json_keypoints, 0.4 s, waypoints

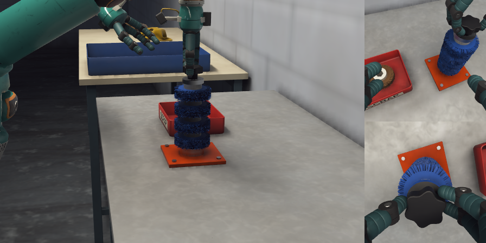R 588 -100 225, -1 0 -100, 32 95 -1, 38, tips 0 -29 145, 12 23 146, -12 28 146. L 512 54 258, 66 -39 -65, -51 -86 0, 104, tips 0 61 146, 12 -60 147, -12 -60 147. Base. Camera 222 -1274 464, 27 92 -29, 96 -28 0
{"right": {"points": [589.3, -99.6, 344.9, 578.4, -127.3, 225.1, 597.0, -72.8, 224.7], "thumb": [0.0, -29.2, 145.3], "index": [11.5, 22.9, 145.8], "middle": [-11.5, 28.2, 146.5]}, "left": {"points": [433.1, 100.9, 336.0, 480.5, 1.1, 258.4, 543.1, 107.7, 258.0], "thumb": [0.0, 60.9, 145.8], "index": [11.5, -59.9, 147.0], "middle": [-11.5, -59.7, 146.9]}, "base": [0.0, 0.0, 0.000]}

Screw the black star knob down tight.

{"right": {"points": [592.7, -100.9, 349.0, 578.3, -141.3, 229.3, 604.4, -61.6, 228.7], "thumb": [0.0, -46.9, 145.3], "index": [11.5, 45.1, 145.8], "middle": [-11.5, 43.9, 146.4]}, "left": {"points": [433.8, 100.8, 335.8, 481.0, 0.8, 258.2, 543.9, 107.8, 257.7], "thumb": [0.0, 60.8, 145.9], "index": [11.5, -60.3, 146.9], "middle": [-11.5, -60.1, 146.8]}}
